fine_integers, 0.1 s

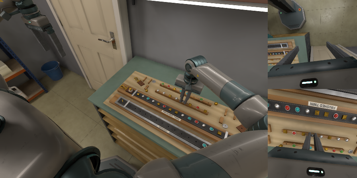R 626 -259 39, 0 0 -100, 7 100 0, 13. L 401 398 334, 0 0 -100, 0 100 0, 128. Base. Camera 118 -285 666, 54 39 -74, 51 -86 -8
62648,-25926,3923,-1174,-31382,6,1262,40143,39767,33365,-25,-31385,50,12800,0,0,0

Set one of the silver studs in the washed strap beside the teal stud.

62647,-25875,4487,-1171,-31402,-14,24,40135,39769,33367,-25,-31388,61,12800,-2,1,4
